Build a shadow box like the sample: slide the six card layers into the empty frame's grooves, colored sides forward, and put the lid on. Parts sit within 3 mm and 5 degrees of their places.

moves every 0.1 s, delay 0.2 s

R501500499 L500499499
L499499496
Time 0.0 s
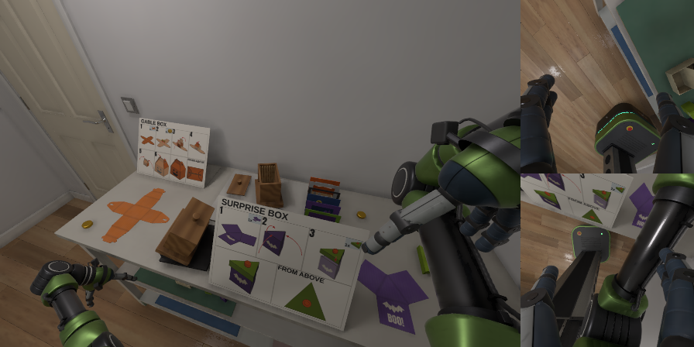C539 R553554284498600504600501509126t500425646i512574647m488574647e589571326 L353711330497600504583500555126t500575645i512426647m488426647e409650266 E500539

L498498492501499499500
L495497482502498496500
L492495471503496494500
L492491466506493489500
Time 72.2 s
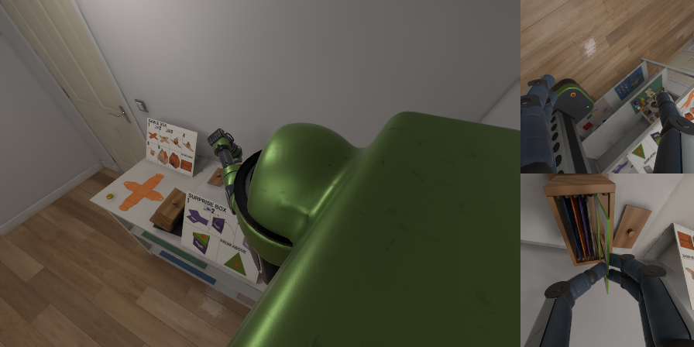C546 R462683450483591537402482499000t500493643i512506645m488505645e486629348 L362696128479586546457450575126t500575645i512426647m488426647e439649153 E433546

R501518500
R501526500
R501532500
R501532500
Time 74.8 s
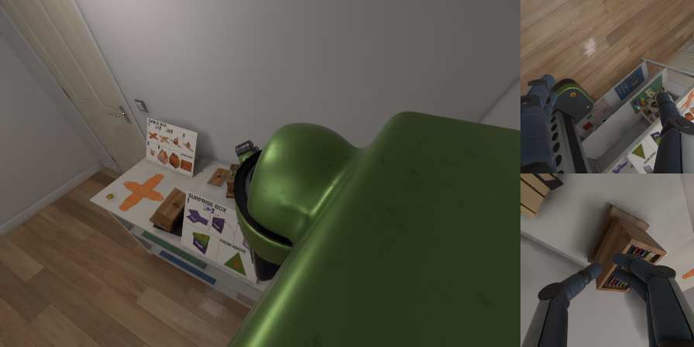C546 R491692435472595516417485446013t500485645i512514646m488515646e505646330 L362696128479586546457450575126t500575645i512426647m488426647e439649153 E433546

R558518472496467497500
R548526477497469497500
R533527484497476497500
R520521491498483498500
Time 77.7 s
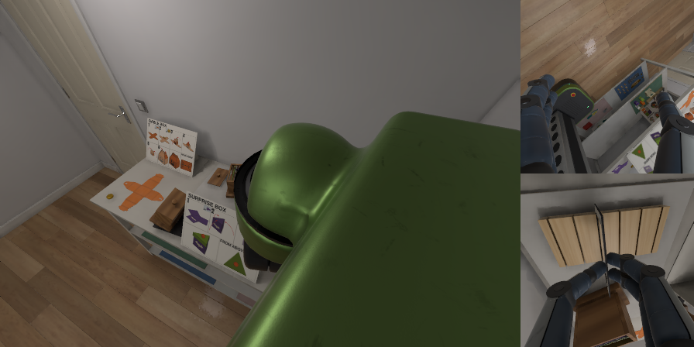C546 R520709420477597494461485409000t500492646i512507647m488507647e515650322 L362696128479586546457450575126t500575645i512426647m488426647e438649153 E433546

R504439499t500529480
R507428498t500528481
R511428495
R515441493499503501500
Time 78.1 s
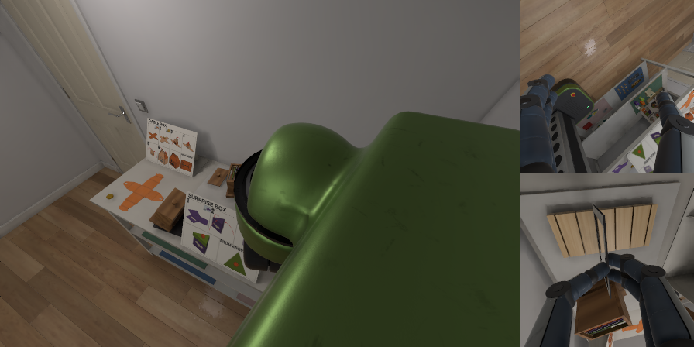C546 R521693420477597494461485409000t500494643i512506646m488507646e516650323 L362696128479586546457450575126t500575645i512426647m488426647e439649153 E433546

R520459491499507501500
R526478489500515501500
R529490488501522501500
R532497486501528501500
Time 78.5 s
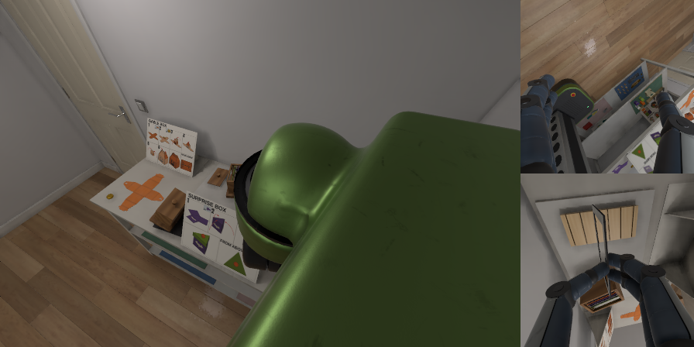C546 R526674418476597495456485411000t500494643i512506646m488507646e518649325 L362696128479586546457450575126t500575645i512426647m488426647e439649153 E433546

R533499486501530501500
R533500486501531501500
R533500486501532501500
R532501486501532501500t500527482i500473484
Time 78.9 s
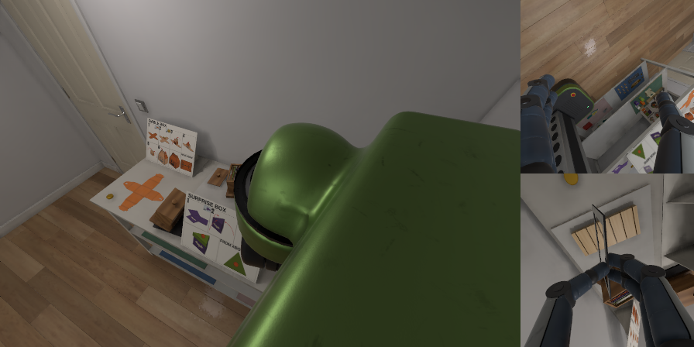C546 R537673413474597505430485430000t500494643i512506646m488507646e520651321 L362696128479586546457450575126t500575645i512426647m488426647e438649153 E433546

R530500487501532500500
R526500489501532500500
R522500491501532501500
R517502492501530501500
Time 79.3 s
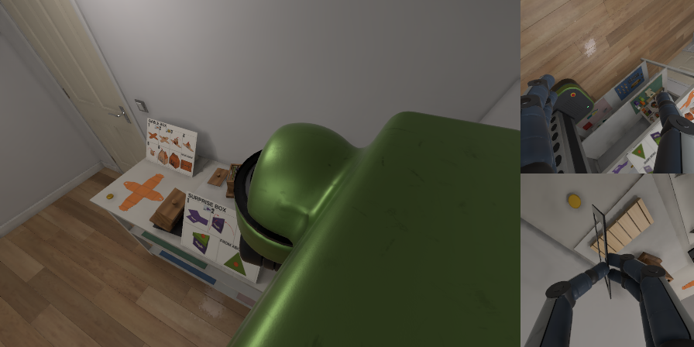C546 R546673409477596515410485458000t500494643i512506646m488507646e521652318 L362696128479586546457450575126t500575645i512426647m488426647e438649153 E433546

R513503494501526501500
R508504496500518500500
R504504498500511500500
hold
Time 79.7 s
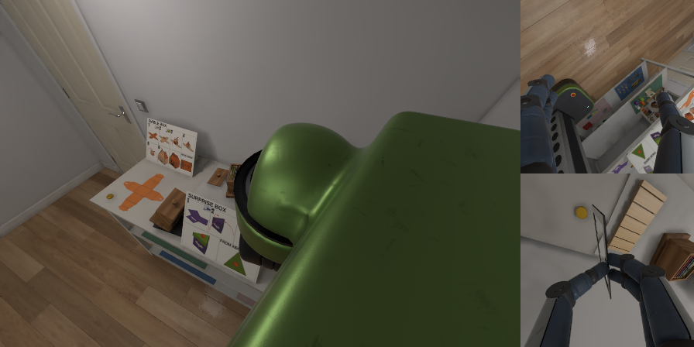C546 R553673407483596524401484493000t500494643i512506646m488507646e521652317 L362696128479586546457450575126t500575645i512426647m488426647e438649153 E433546

hold
hold
hold
B504500500
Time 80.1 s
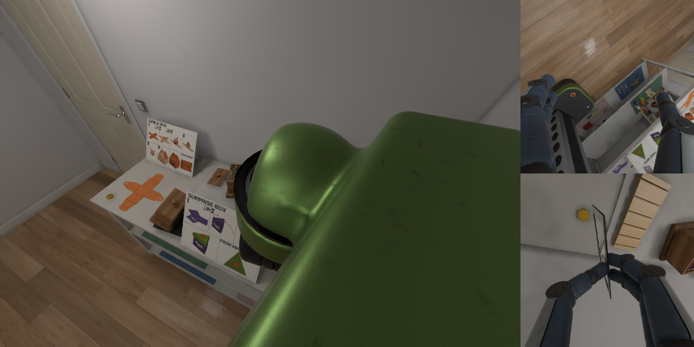C546 R554674406486596526401484503000t500494643i512506646m488507646e521652317 L362696128479586546457450575126t500575645i512426647m488426647e438649153 E433546

Rt500526483i500473483m500474485 B511500500
B519500500
B527500500
B535500500
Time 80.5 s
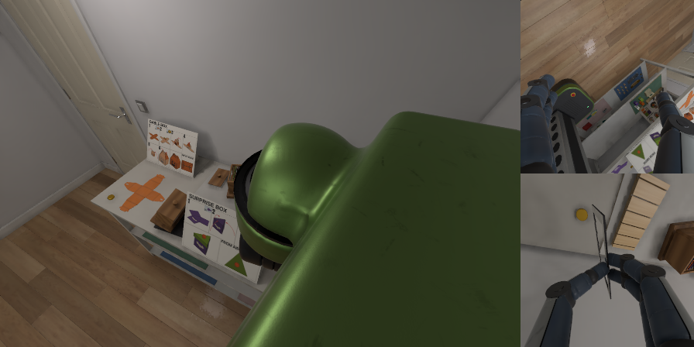C546 R553674407485595526401484502000t500494643i512506646m488506646e519652318 L361695128478586546457449575126t500575645i512426647m488426647e436650154 E433546

B541500500
R498500501 B547499500
B552499500
B555500500
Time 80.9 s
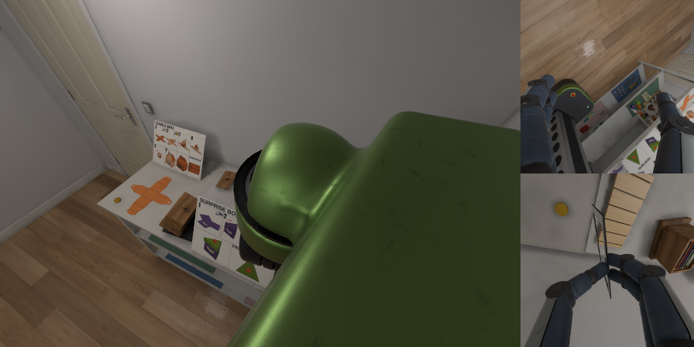C546 R554674406485595526401484503000t500494643i512506646m488506646e520652317 L361696128479586546457450575126t500575645i512426647m488426647e438649153 E433546

B558500500
B561499500
B562499500
B562500500
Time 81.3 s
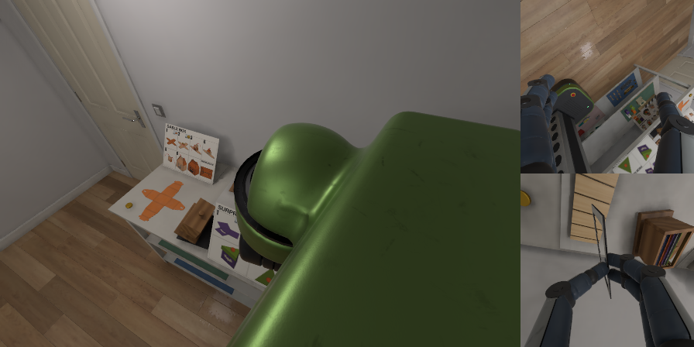C546 R554674406485595526401484503000t500494643i512506646m488506646e520652317 L361696128479586546457450575126t500575645i512426647m488426647e438649153 E433546

B561500500
B559500500
B556499500
B552499500
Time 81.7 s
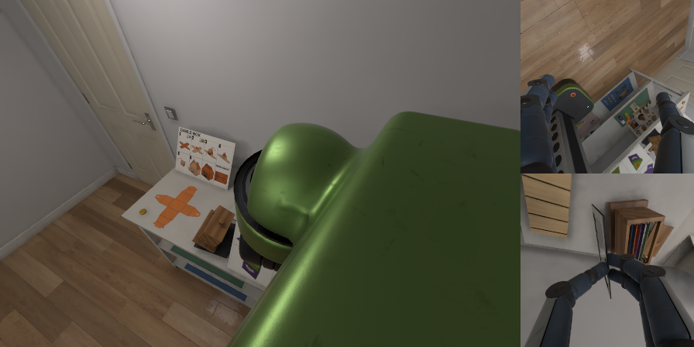C546 R554674406486596526401485503000t500494643i512506646m488506646e521652317 L362696128479586546457450575126t500575645i512426647m488426647e439649153 E433546

B547500500
B541500500
B535500500
B528500500
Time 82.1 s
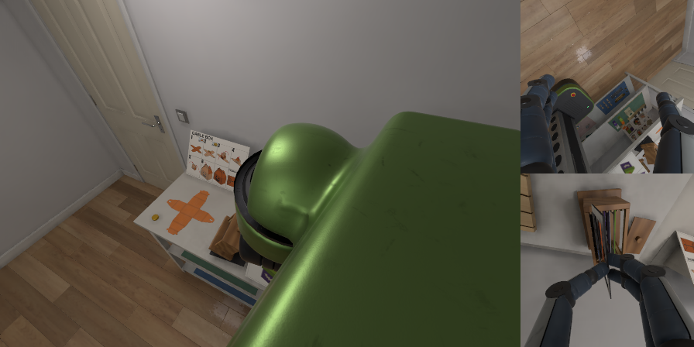C546 R554674406486596526401485503000t500494643i512506646m488506646e522652316 L362696128479586546457450575126t500575645i512426647m488426647e439649152 E433546

Rt500526484i500473483m500474484 B520500500
B512500500
hold
hold
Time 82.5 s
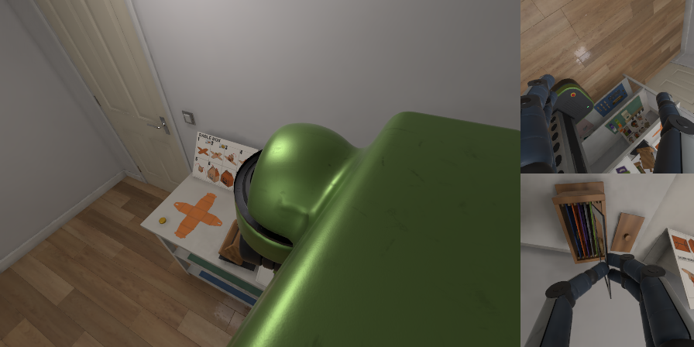C546 R555674406486596526401485503000t500494644i512506646m488506646e522652316 L363696128479586546457450575126t500575645i512426647m488426647e440649152 E433546

hold
hold
hold
hold
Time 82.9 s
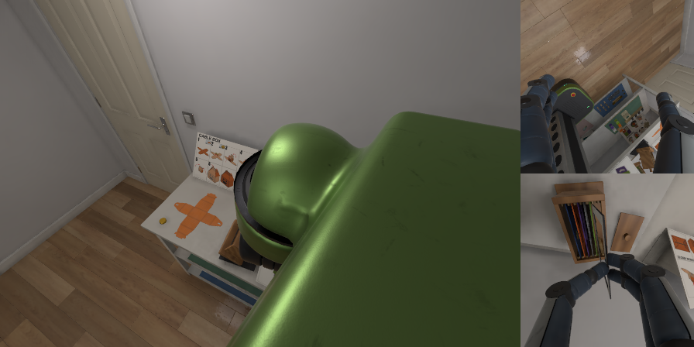C546 R554674406485595526401484503000t500494644i512506646m488506646e520652317 L361695128479586546457450575126t500575645i512426647m488426647e438649153 E433546

R500501500500500501500 L500500500
R501503500500501503500
R501505500501501504500
R501506501501501504500
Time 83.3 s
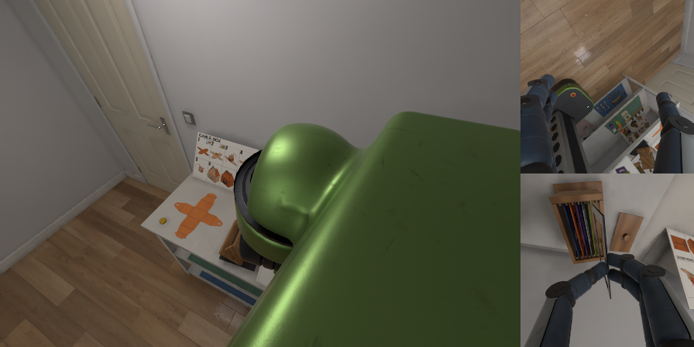C546 R554675406484595526401483503000t500494644i512506646m488506646e521652317 L362696128479586546457450575126t500575645i512426647m488426647e439649153 E433546

R500506501
R500505500
R500505500500500501500
R500506499
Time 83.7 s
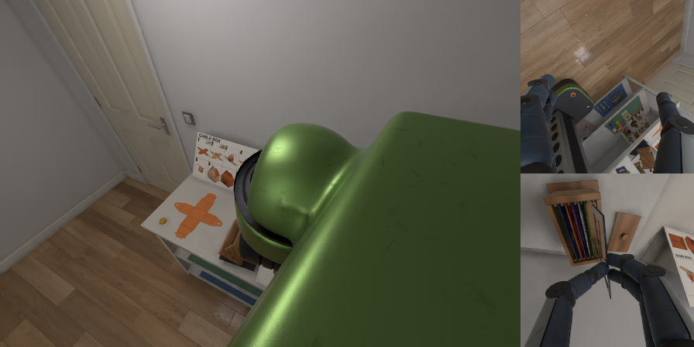C546 R553677407481595527402480504000t500494644i512506646m488506646e521652317 L362696128479586546457450575126t500575645i512426647m488426647e438649153 E433546

R501505498t500526485i500472482
R501505496
R501503497499500500500
R501503499498500500500
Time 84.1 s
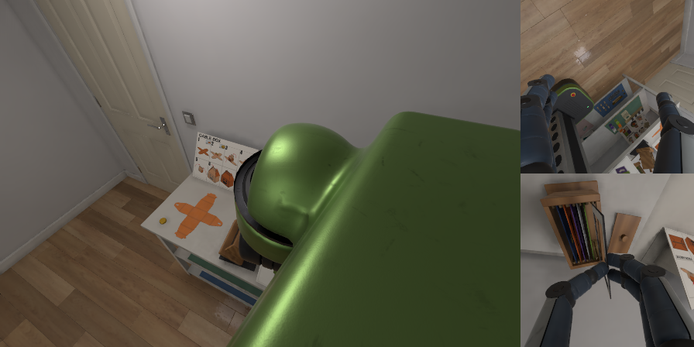C546 R553679406481594527402479504000t500493644i512505646m488506646e521652316 L362696128479586546457450575126t500575645i512426647m488426647e438649153 E433546

R501503501497500500500
R501504502497500500500
R501504503497500500500
R501505503497500500500
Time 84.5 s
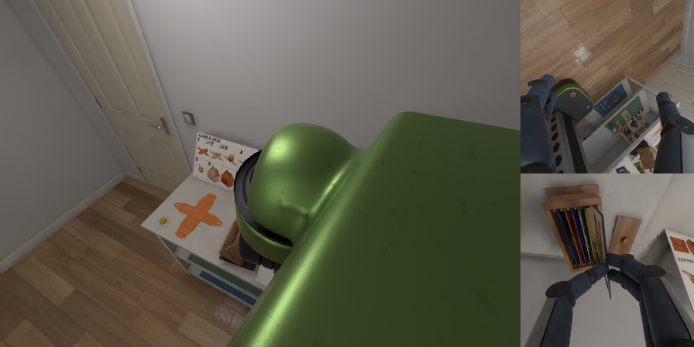C546 R553680406481595524402479504000t500493644i512505646m488506646e521652317 L362696128479586546457450575126t500575645i512426647m488426647e438649153 E433546

R501506503
R501506502498500500500
R501505501
R501502501
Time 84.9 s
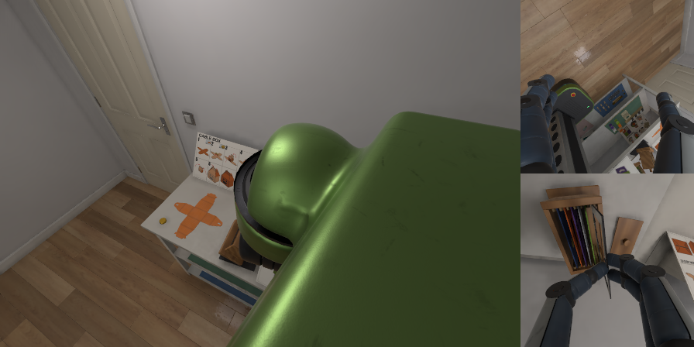C546 R553682407481596521402479505000t500493644i512505646m488506646e521651319 L362696128479586546457450575126t500575645i512426647m488426647e438649153 E433546

hold
hold
hold
R501504499500500501500
R501510499
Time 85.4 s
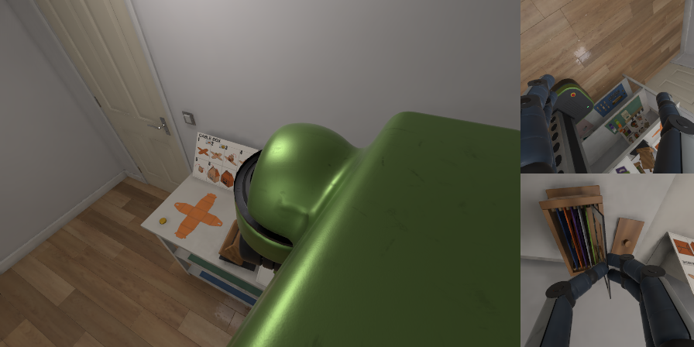C546 R554683408481596520402480505000t500493644i512505646m488506646e521651319 L362696128479586546457450575126t500575645i512426647m488426647e438649153 E433546

R501520499
R501527500
R501533500
R501533499
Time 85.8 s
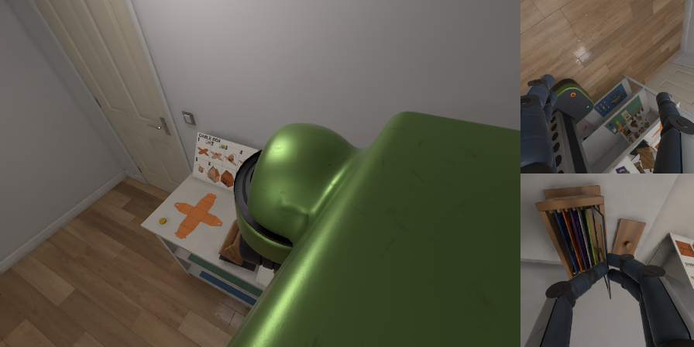C546 R554689408480596520402479505000t500493644i512505646m488506646e521652318 L362696128479586546457450575126t500575645i512426647m488426647e438649153 E433546

R501527499
R501519499
R501510500
hold
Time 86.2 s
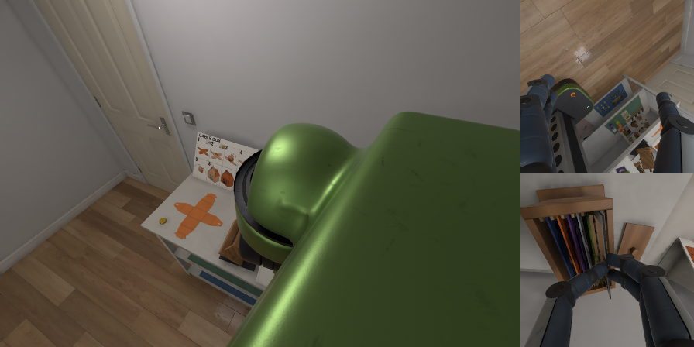C546 R554699408480596520402479505000t500493644i512505646m488506646e521652316 L362696128479586546457450575126t500575645i512426647m488426647e438649153 E433546

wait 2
R501499499t500514493i500485492m500486493
Rt500501500i500499500m500499500
R501498499t500499500i500501500m500501500
R501497500t500498500i500503500m500503500
R501492500t500497499i500503499m500503499
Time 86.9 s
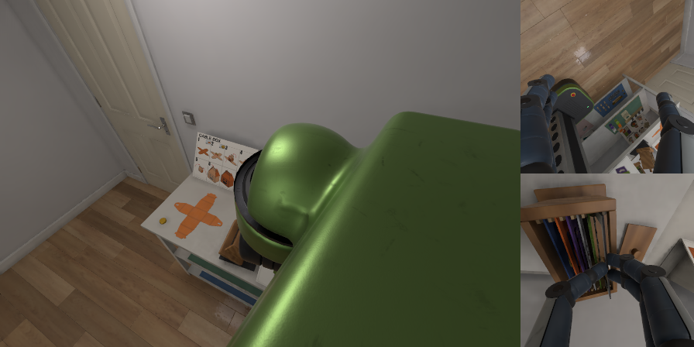C546 R554700407480596520402479505000t500492645i512507647m488507646e521653316 L362696128479586546457450575126t500575645i512426647m488426647e438649153 E433546

R500486501500499500500t500492500i500509500m500508500
R494481505499495499500t500482500i500517500m500516500
R487480510498490498500t500484501i500516501m500516501
R475486519497482496500
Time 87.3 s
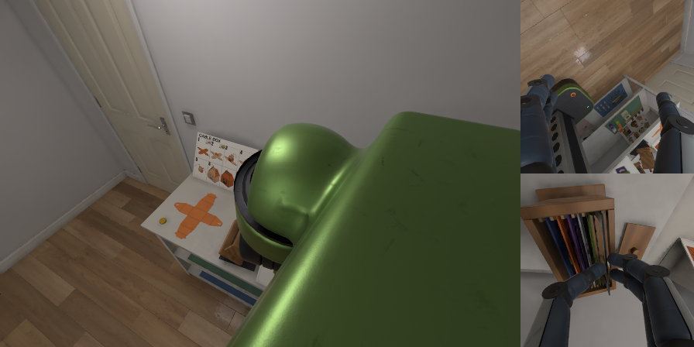C546 R554696408480596520402479504009t500486644i512513646m488513646e521652317 L362696128479586546457450575126t500575645i512426647m488426647e438649153 E433546

R465493526495475494500
R456498533495471492500
R453500535495469492500
R456505533495468492500i500501500
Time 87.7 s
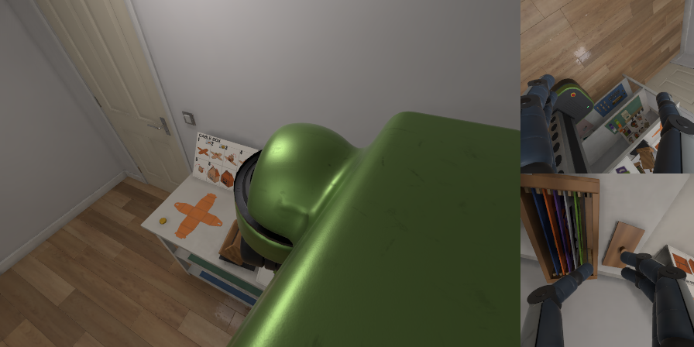C546 R544692415482598511403484482036t500473645i512526647m488526647e518649324 L362696128479586546457450575126t500575645i512426647m488426647e438649153 E433546

R462513527495469492500
R474531518496474494500
R485548511497479495500
R494561504499487497500
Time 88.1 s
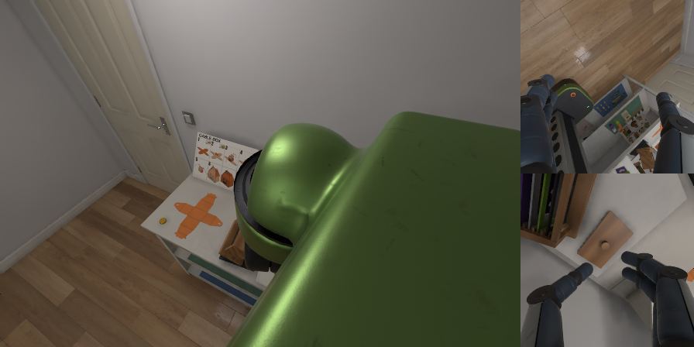C546 R530695426490600499415491448037t500473645i512527647m488526647e514645332 L362696128479586546457450575126t500575645i512426647m488426647e439649153 E433546

R498564501500493499500
R500553499
R501537499
R501520499
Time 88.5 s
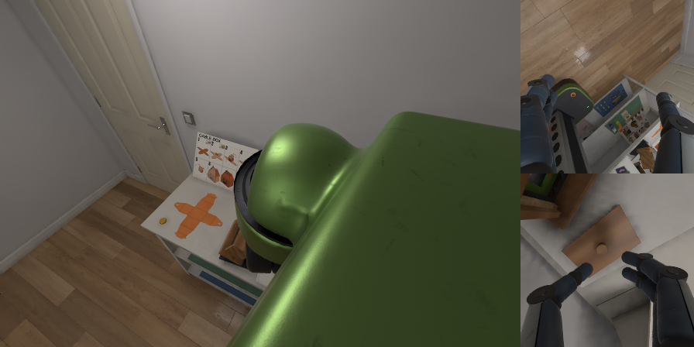C546 R527713428495600495424492435037t500473645i512527647m488527647e513644334 L362696128479586546457450575126t500575645i512426647m488426647e439649153 E433546

hold
hold
hold
R502503498
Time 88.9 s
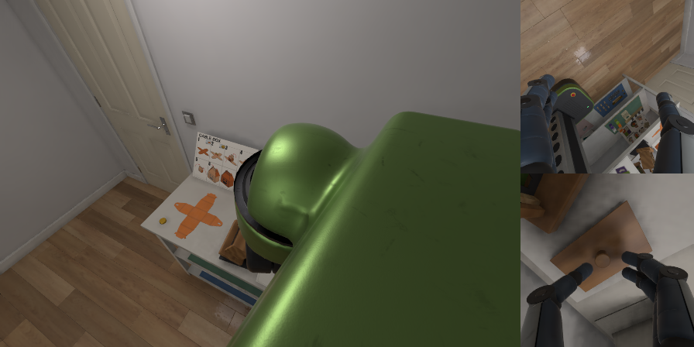C546 R527723428494600495424492435037t500473645i512527647m488527647e513643336 L362696128479586546457450575126t500575645i512426647m488426647e439649153 E433546

R502507498
R502512499
R502515500
R501514500
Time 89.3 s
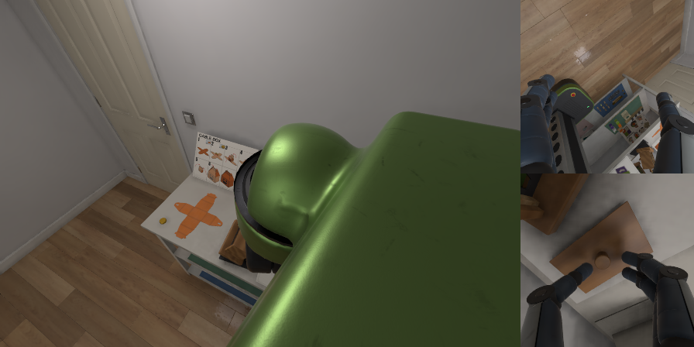C546 R527724427494600495424492435037t500473645i512527647m488527647e513643336 L362696128479586546457450575126t500575645i512426647m488426647e439649153 E433546

R501511499
R501507499
hold
hold
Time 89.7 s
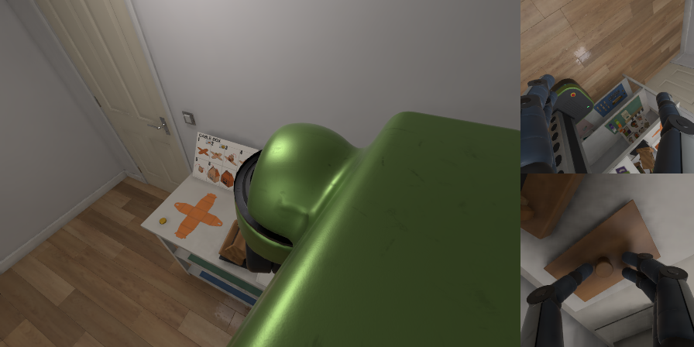C546 R527729427494600495424492435037t500473645i512527647m488527647e513642338 L362696128479586546457450575126t500575645i512426647m488426647e439649153 E433546

hold
Rt500503501i500495500m500496500
Rt500504501i500494500m500495500
Rt500505500m500495500
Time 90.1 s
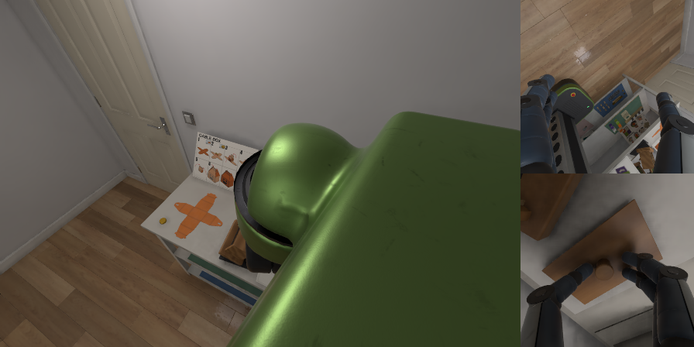C546 R527730428494600496424493435036t500473645i512526647m488526647e513641338 L362696128479586546457450575126t500575645i512426647m488426647e439649153 E433546

Rt500506500i500494500m500495500
Rt500506500i500494500m500495500
Rt500505500i500494500m500495500
Rt500500499i500494500m500495500
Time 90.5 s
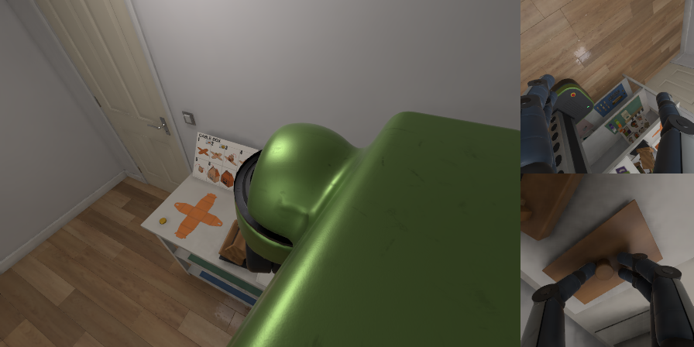C546 R527730428494600496424493435025t500478646i512520647m488521647e513641338 L362696128479586546457450575126t500575645i512426647m488426647e439649153 E433546

Ri500494500m500495500
Rt500498500i500494500m500495500
Ri500494500m500495500
Ri500494500m500495500
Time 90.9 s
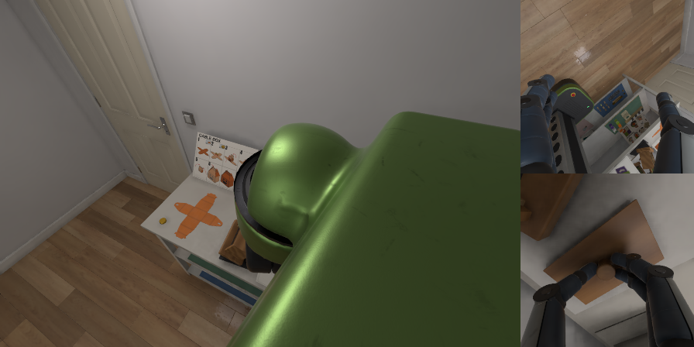C546 R527730427494600495424493435017t500479645i512512647m488514647e513641338 L362696128479586546457450575126t500575645i512426647m488426647e439649153 E433546

Ri500494500m500495500
Rm500494500
Rt500507498i500494497m500495498
Rt500520492i500485492m500485493
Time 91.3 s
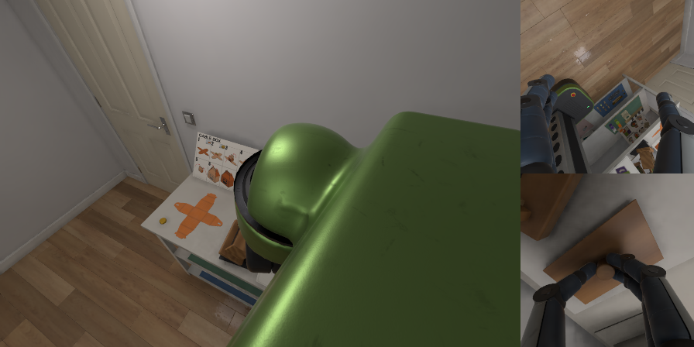C546 R527730427494600495424493435013t500478646i512506648m488510648e513642338 L362696128479586546457450575126t500575645i512426647m488426647e439649153 E433546

Rt500532483i500477486m500477486
R501498500t500533482i500477486m500474485
R500493500m500473484
R500485499t500526487i500484491m500475487
R501471499t500521491i500487494m500479489
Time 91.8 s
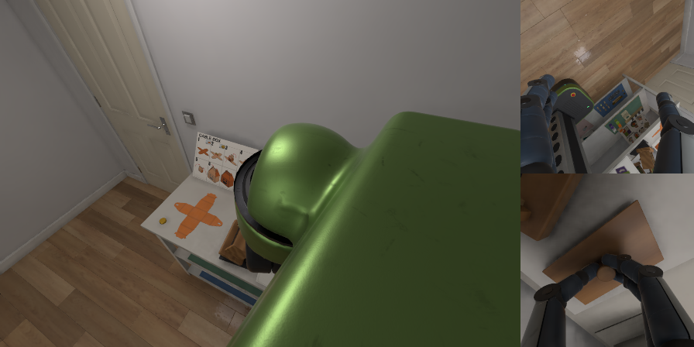C546 R527730427494600495424493435006t500483644i512502645m488510647e513641338 L362695128479586546457450575126t500575645i512426647m488426647e439649153 E433546

R502457498
R505443497500499500500t500525488i500485492m500476487
R509436494500498500500t500528486i500482490m500474485
R516436489500496500500t500531483i500480488m500471483
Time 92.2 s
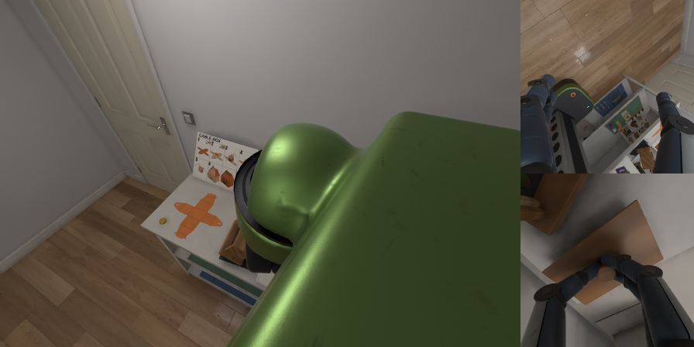C546 R527721427494600496424493435006t500482644i512502645m488510647e513644334 L362695128479586546457450575126t500575645i512426647m488426647e439649153 E433546

R523443484500494500500
R532456479499492500500
R539470476499492500500
R544484473499491500500
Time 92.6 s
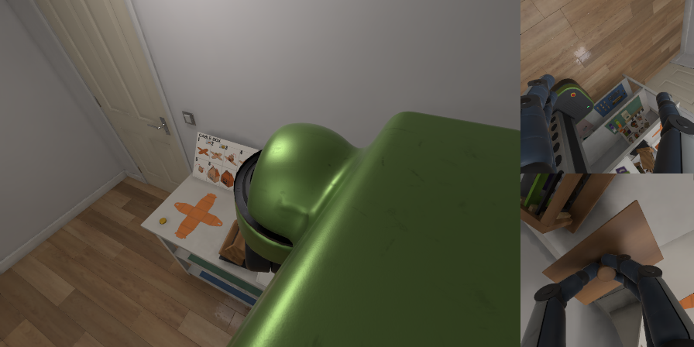C546 R533697423495600496428494431006t500483644i512501645m488510647e515648327 L362696128479586546457450575126t500575645i512426647m488426647e439649153 E433546

R546493471500491500500
R544498472500491500500
R539500475500491500500
R532502480500492500500
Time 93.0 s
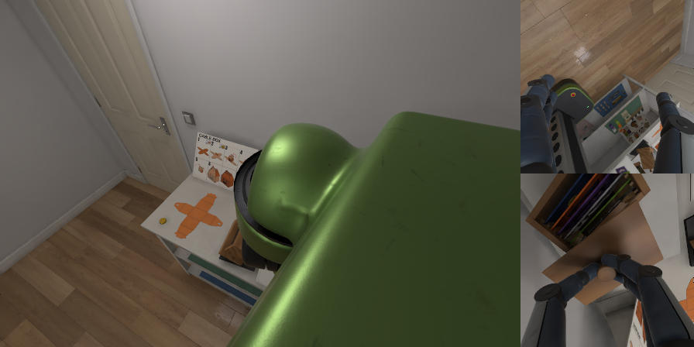C546 R546692415495600495435493425006t500483644i512501645m488510647e519650322 L362696128479586546457450575126t500575645i512426647m488426647e438649153 E433546

R525504485500494500500
R516506490i500481489m500470482
R510505494500498499500
R505503497
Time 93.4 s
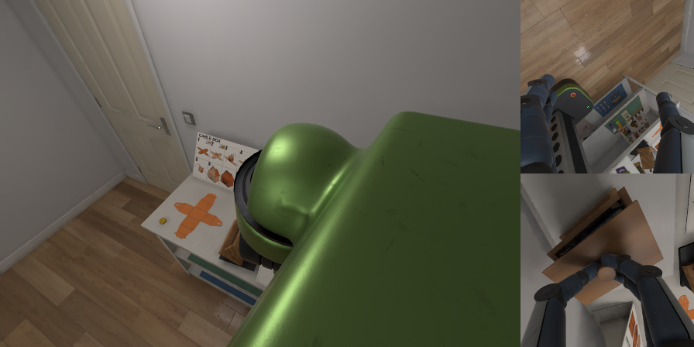C546 R558693407496600495443493418006t500483644i512501645m488510647e522652316 L362696128479586546457450575126t500575645i512426647m488426647e438649153 E433546

hold
hold
hold
R501501500500500501500
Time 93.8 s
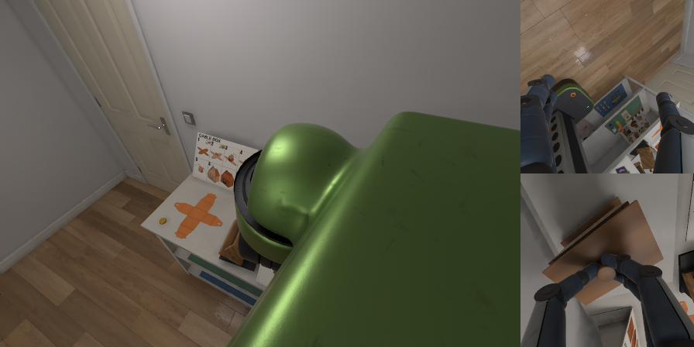C546 R560694406497600495444494418006t500483644i512501645m488510647e522653315 L362696128479586546457450575126t500575645i512426647m488426647e438649153 E433546

R502503500499499503500
R504504500499499504500
R504505500499500504500
R503505500t500530484i500482490
R501505500500500501500
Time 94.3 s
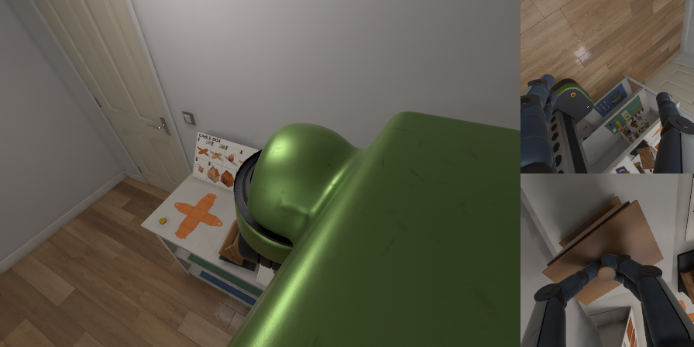C546 R561695406493600494445491417006t500483644i512501645m488510647e523652317 L362696128479586546457450575126t500575645i512426647m488426647e438649153 E433546

R500505499
R500505499
R500505499
R500505499
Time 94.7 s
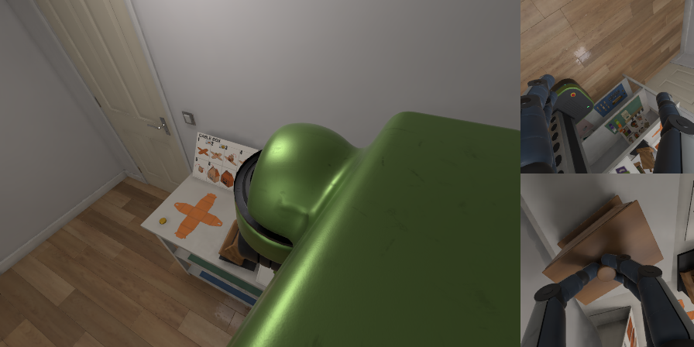C546 R561697406492599493445490417006t500483644i512501645m488509646e523652316 L362696128479586546457450575126t500575645i512426647m488426647e438649153 E433546

R500505499
R500507498
R501506499
R501507499i500483491m500469481
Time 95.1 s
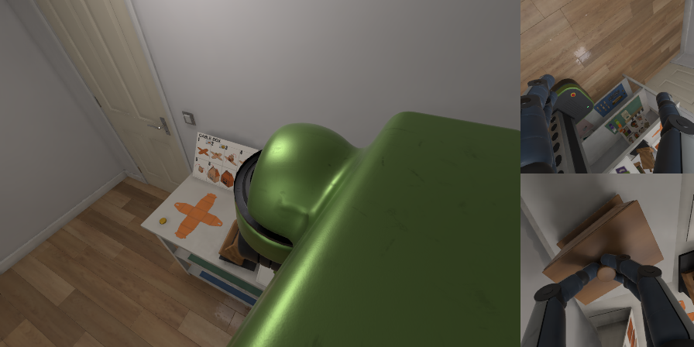C546 R561698407492599494445490417005t500483644i512501645m488510646e523652317 L362696128479586546457450575126t500575645i512426647m488426647e438649153 E433546

R501500499
hold
hold
hold
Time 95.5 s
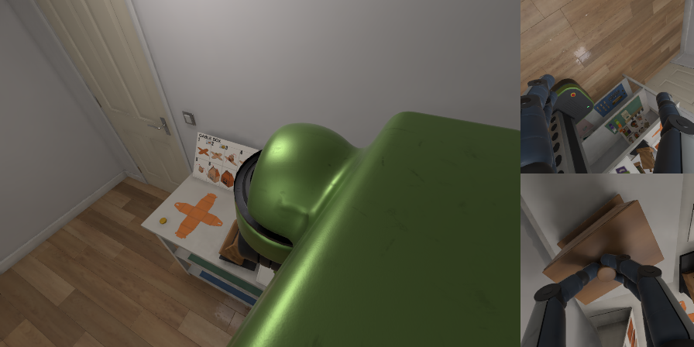C546 R561698407492600494445491417005t500483644i512501645m488509646e524652317 L362696128479586546457450575126t500575645i512426647m488426647e439649153 E433546

hold
hold
Rt500516494i500492496m500483492
R501499499t500501500i500499500m500499500
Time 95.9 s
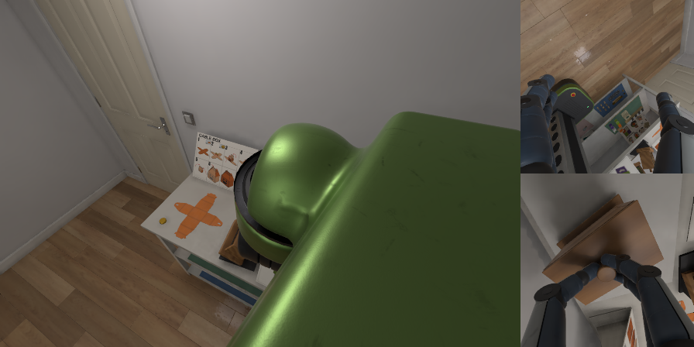C546 R561698407492599494445490417005t500483644i512501645m488509646e523652317 L362696128479586546457450575126t500575645i512426647m488426647e438649153 E433546

Rt500499500i500501500m500501500
R501498499t500498500i500503500m500502500
R500497499t500497499i500504499m500503499
R500494500t500492500i500514500m500511499
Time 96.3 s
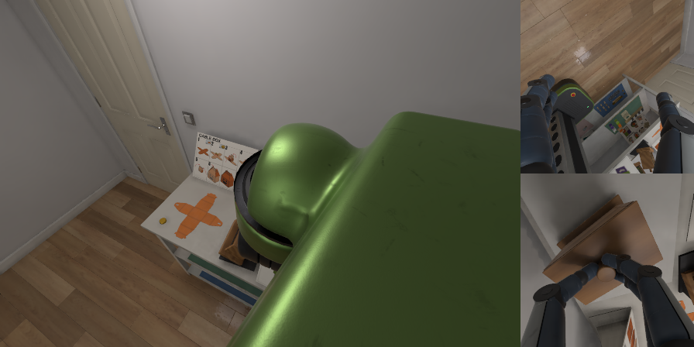C546 R561698406492599493445490417010t500480644i512502645m488512647e523652316 L362696128479586546457450575126t500575645i512426647m488426647e438649153 E433546

R500487500t500480501i500529500m500521499
R501480499501500500500t500473501i500537500m500525500
R500472496504500499500t500472501i500535500m500527500
R499467493507500497500t500473500i500530500m500527500
